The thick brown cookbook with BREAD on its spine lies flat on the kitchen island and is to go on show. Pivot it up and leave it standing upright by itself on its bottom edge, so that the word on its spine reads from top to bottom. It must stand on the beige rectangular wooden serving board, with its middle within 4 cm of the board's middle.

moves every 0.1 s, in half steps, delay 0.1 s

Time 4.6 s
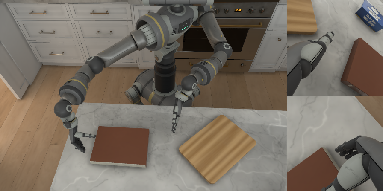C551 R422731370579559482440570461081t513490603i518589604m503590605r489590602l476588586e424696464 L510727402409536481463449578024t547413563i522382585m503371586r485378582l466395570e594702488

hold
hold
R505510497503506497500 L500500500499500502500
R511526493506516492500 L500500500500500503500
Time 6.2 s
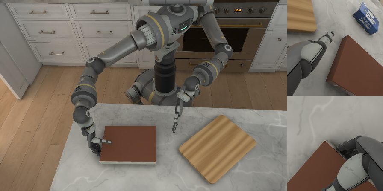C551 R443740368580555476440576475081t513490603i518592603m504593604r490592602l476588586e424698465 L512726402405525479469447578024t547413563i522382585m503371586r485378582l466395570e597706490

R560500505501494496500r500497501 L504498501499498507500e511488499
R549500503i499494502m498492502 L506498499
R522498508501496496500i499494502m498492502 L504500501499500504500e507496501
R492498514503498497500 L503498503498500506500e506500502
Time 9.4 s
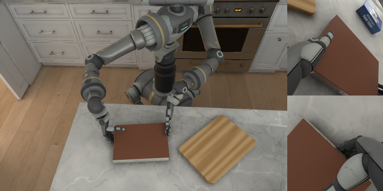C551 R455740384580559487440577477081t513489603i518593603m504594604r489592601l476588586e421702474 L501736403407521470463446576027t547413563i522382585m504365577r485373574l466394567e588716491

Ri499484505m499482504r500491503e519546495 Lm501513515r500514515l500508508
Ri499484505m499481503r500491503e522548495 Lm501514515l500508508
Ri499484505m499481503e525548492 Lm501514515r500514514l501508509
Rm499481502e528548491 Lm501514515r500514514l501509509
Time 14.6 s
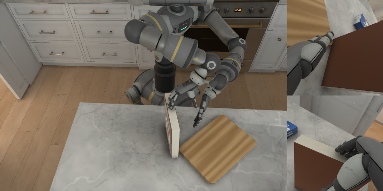C551 R529685385500593462400498497081t513489603i518589604m504594605r490593601l476588586e485629436 L540721407401508485483443581023t547413563i523380581m504374589r485379582l466397572e619706501

Rr498492503 Lm500498497
Rt500505501i500497501m499496500r498493502
R498504493t500508501i500494501m501494500r498493501l500497502 L506500502500500497500
R497492495t500508501i500493501m501493500 L512500510501500493500
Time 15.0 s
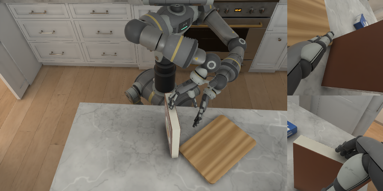C551 R529685385499593463400498497081t513492604i518587605m502590605r491590602l476588586e485629436 L540721407401508485483443581023t547413563i523380581m504374590r485379582l466397572e619706502

R488484493498498496500t500506500i500494500m501494500r499494500l500497502 L523496519500500490500
R477480494500494497500t500505500i500495500m500494500r500496500l500496502 L533494529499500489500
R468490495500492497500t500505500i500495500m500494500r500496500 L543492540499500486500
R464506494498492499500t500506500i500495500m500494500r500495500l500497502 L549492545500500484500e552468537
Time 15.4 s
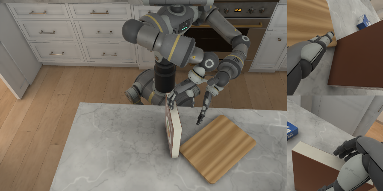C551 R526682384501593463400499495068t513500604i517579605m503583605r489583602l476584588e481628437 L545720411402514484479445581023t547413563i523380581m504374590r485379582l466397572e624703504

R469528493500494500500t500506500i500495500m500494500r500496500 L555488547499500486500e553466543
R481548495t500506500i500495500m500495500r500496500l501497501 L558488549499500486500e551470549
R491556498t500505500i500495500m500495500r500495500l501495502 L563488553499500486500e548474555
R496554499t500504500i500495500m500495500r500495500l500494501 L564488554499500486500e548476559
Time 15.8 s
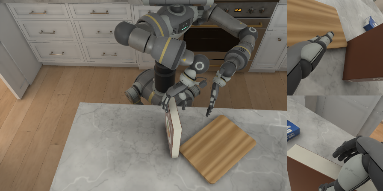C551 R520687383504593463400500490054t513507604i517573605m503575605r489577602l477579590e474632437 L557718421404525484473448581023t547413563i523380581m504374590r485379582l466397572e635696514

R500544500t500504500i500495500m500495500r500495500l500495501 L566488556499500486500e545476562
R500532500t500504500i500495500m500495500r500495500l500496500 L567488557499500486500
R500518500i500495500m500495500r500495500l500499500 L567490557499500486500
Rt500503500i500495500m500495500r500495500l500501500 L567490557500500484500
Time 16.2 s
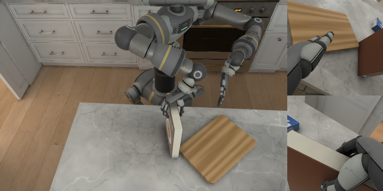C551 R520697383504593463400500491042t513513604i517566605m503568605r489570602l477571592e474635434 L573715435408536483466453582023t547413563i523380581m504374590r485379582l466397572e647690532

Rt500503500i500495500m500495500r500495500 L566494556500502484500
Rt500504500i500495500m500495500r500495500 L564498554499502486500e525482571
Rt500504500i500495500m500495500r500495500 L563502553499500486500e520482570
Rt500499500i500499500m500496500r500495500 L559502551499500486500
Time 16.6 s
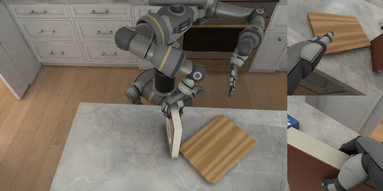C551 R520697383504593463400500490034t513515605i517561605m503563605r489565602l477573592e474635434 L586714445412545483462458582023t547413563i523380581m504374590r485379582l466397572e652687543

Rm500498500r500495500 L553504546499500486500
Rt500512498i500493499r500493500 L550506540499500486500
Rt502528492i500485496m500495498 L544508535500500484500
Rt504540483i499478492m500490496r501494498l500499500 L536508532499500486500
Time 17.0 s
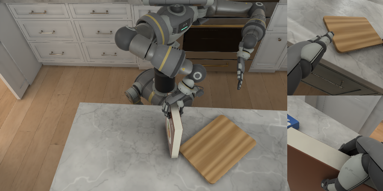C551 R520697383504593463400500491031t513516604i518559606m503560605r489559603l477572592e475635434 L599716457419555481457464583023t547413563i523380581m504374590r485379582l466397572e654685559

Rt504539483i499478492r501492497 L527506524499500489500
Rt504539483i500477492m501489497l500498500 L517504517499500492500
Rr500493498 L509502508499500494500
R500500500500500500500
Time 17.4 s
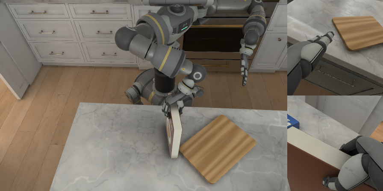C551 R520697383504593463400500490029t514518604i519559605m503559605r490559602l477571592e475635434 L604717461423561481454468583023t547413563i523380581m504374590r485379582l466397572e655684564

Rt503539482l500499500
R501500498
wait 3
L502500501
hold
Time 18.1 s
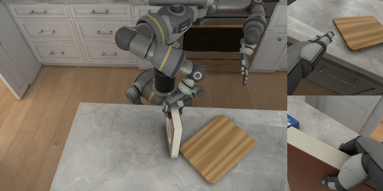C551 R520697383504593463400500490029t514518604i519559606m504559605r489559602l477569592e475635434 L604717462424562481454468583023t547413563i523380581m504374590r485379582l466397572e655684564

hold
hold
R500488497
R500476497
R501456498
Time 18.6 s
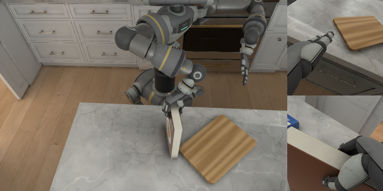C551 R520697383504593463400500490029t513518604i519559606m504559605r489559602l477569592e474635435 L605717462424562481454468583023t547413563i523380581m504374590r485379582l466397572e655684564

R503438503497498500500
R506430505497492500500
R512444502500484500500
R521462499500474500500
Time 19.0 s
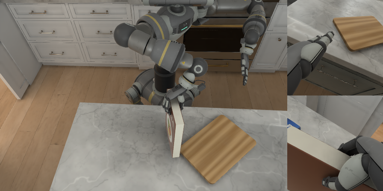C551 R521686383505593463401500486029t513518604i520559606m504560605r489560603l477569592e473631438 L605717462424562481454468583023t547413563i523380581m504374590r485379582l466397572e655684564

R531476497500466500500
R537482496500462500500
R539490496500462500500
R543492494498462499500
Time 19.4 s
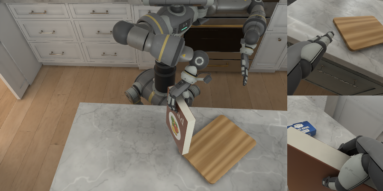C551 R527683382513593465406500465029t513518604i520559606m504560605r489560603l477570592e473630438 L605717462424562481454468583023t547413563i523380581m504374590r485379582l466397572e655684564

R546492494500462500500
R549492493500462500500
R553492492498462499500t505539482i497477491m500489495r501492498l500499500
R555492493498462499500
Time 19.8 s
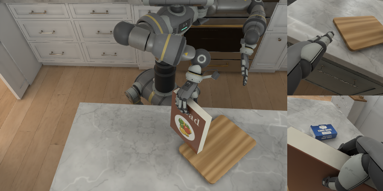C551 R537683380522593470420500440029t513518604i520559606m504560605r489560603l477570592e474631438 L605717461424562481454468583023t547413563i523380581m504374590r485379582l466397572e655684564

R555492493500462500500
R556490491500462500500
R554492490500462500500
R553490492498462499500
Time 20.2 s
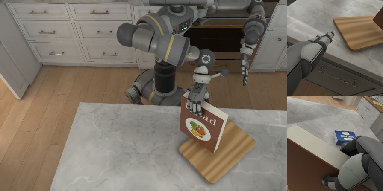C551 R549683378530593478440500420029t514518605i516559605m503559605r489558602l477569592e477632436 L605717461424562481454468583023t547413563i523380581m504374590r485379582l466397572e655684564

R552492493498462499500
R550490492500464500500 L500500503
R548494492501464498500
R545498492501462498500
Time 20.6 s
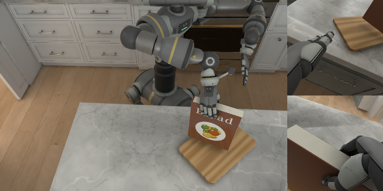C551 R563683375535593488468500405029t514518605i516559605m503559605r489558602l477568592e482634433 L605717462424562481454468583023t547413563i523380581m504374590r485379582l466397572e655684564

R539504493500462500500
R536506493498462499500
R532508495500464497500
R523508498500470500500t502539482i501477492m500490497l500499500
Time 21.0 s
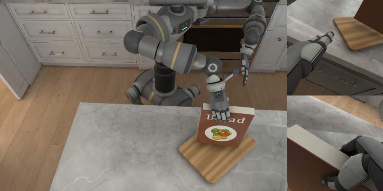C551 R572686374537593499497500400029t514518605i516559605m503559605r489558602l477568592e484638430 L605717462424562481454468583023t547413563i523380581m504374590r485379582l466397572e655684565

R514508499500478500500
R507510501
R500514503
R497512503
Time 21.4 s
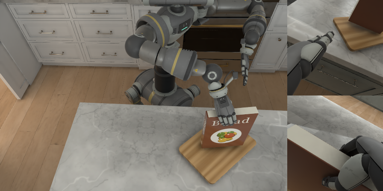C551 R575689373537593504510500400029t513518604i516559605m503559605r489558602l477568592e484641429 L605717461424562481454468583023t547413563i523380581m504374590r485379582l466397572e655684565

R497508503
R497502503
hold
R496500499
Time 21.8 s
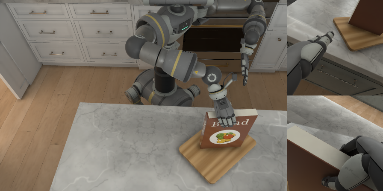C551 R575692374538593503510499400029t514518605i516559605m503559605r489558602l477568592e484641429 L605717462424562481454468583023t547413563i523380581m504374590r485379582l466397572e655684565

hold
R496508502t501531489i501482495m501492497r501495499l500499500
R496508502t500511498i500494499m500497499r500498500
R494508501502500501500t499500500i499500500m500501500r500501500l500501500
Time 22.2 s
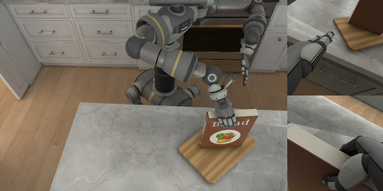C551 R576692373538592503510499400029t514518605i517559606m503559605r490558602l477567592e484641428 L605717462423561481454468583023t547413563i523380581m504374590r485379582l466397572e655684564

Rt499500500i499501500
R491504498t499500500m500501500r500502500l500502500
R494502501i500501500m500501500l500502500
R497500500t499498499i500503500m500503500r500503500l500502500
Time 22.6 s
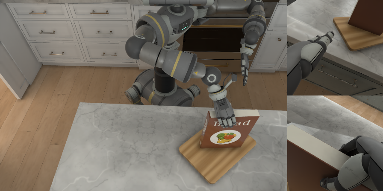C551 R575692373538593503510500401033t515515605i516561606m503560605r490559602l477568592e484642428 L605717462424562481454468583023t547413563i523380581m504374590r485379582l466397572e655684564

R499498502t498495499i500506500m500507500r500506500l501505500
R500494500t498492499i501508499m500509500r500509500l501507499
R500486500t499492500i501509500m500510500r500510500l500508498
R500476500t499492500i501510500m500511500r500511500l500509496
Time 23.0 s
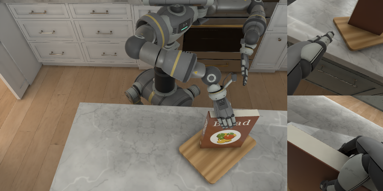C551 R575692373538593504510500400044t513510604i516567606m503567605r490565602l477575592e484641428 L605717462424562481454468583023t547413563i523380581m504374590r485379582l466397572e655684564

R499462502t500492500i501511500m500511500r500511500l499510495e497494503
R499450502t500490500i500511500m500511500r500511500l499509496e496492505
R497444503495500496500t500490500i500508500m500511500r500510500l499506497
R494442511489500494500t500490499i500508499m500509500r500508500l500504498
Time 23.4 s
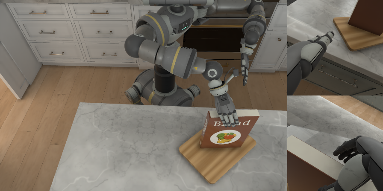C551 R575684373537593504510500400069t513500604i518581606m503581605r490580603l477584588e484640429 L605717462424562481454468583023t547413563i523380581m504374590r485379582l466397572e655684565

R487446523480500489500r500507499
R480454535474500484500
R469466552471500482500
R461476561471500482500r500501500
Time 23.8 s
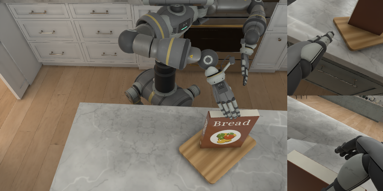C551 R572673378545589491509486401081t513490603i517587605m503589605r489589602l477588586e476637433 L605717462423561481454468583023t547413563i523380581m504374590r485379582l466397572e655684565

R464484561476500486500
R471492551482500491500
R483498530491500495500
hold
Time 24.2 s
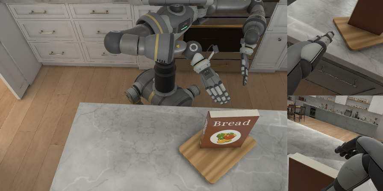C551 R565669390554580475507466406081t513490603i517587605m503590605r489590602l477588586e460641437 L605717462423561481454468583023t547413563i523380581m504374590r485379582l466397572e655684565

hold
hold
hold
hold
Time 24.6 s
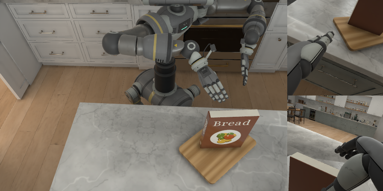C551 R564669391555580475506466406081t513490603i517587605m503590605r489590602l477588586e460642437 L605717462424562481454468583023t547413563i523380581m504374590r485379582l466397572e655684565

hold
hold
hold
hold
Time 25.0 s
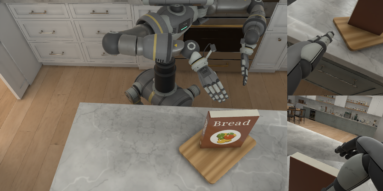C551 R564669391554580475506466406081t513490603i517587605m503590605r489590602l477588586e460642437 L605717462424562481454468583023t547413563i523380581m504374590r485379582l466397572e655684565

hold
hold
hold
hold
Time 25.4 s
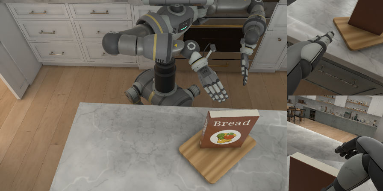C551 R564669391554580475506466406081t513490603i517587605m503590605r489590602l477588586e460642437 L605717462424562481454468583023t547413563i523380581m504374590r485379582l466397572e655684565

done
